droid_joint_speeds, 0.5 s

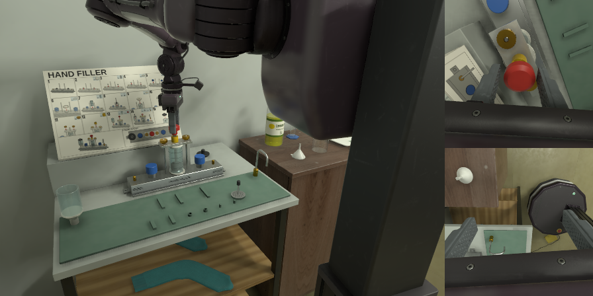R joints 152 58 -147 115 -78 26 -151, 420 -332 362, -1 0 -100, -96 -26 1, 110. L joints 101 36 -117 80 -71 12 23, 556 242 207, 0 0 -100, -93 36 0, 46. Torso joints 841. Camera -404 382 531, 88 -28 -39, -31 -95 1

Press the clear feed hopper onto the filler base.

[0.00, 0.00, 0.00, 0.01, 0.00, 0.00, 0.00, 0.00, 0.08, 0.03, 0.03, 0.05, -0.08, 0.03, 0.00, 0.34, 0.000]
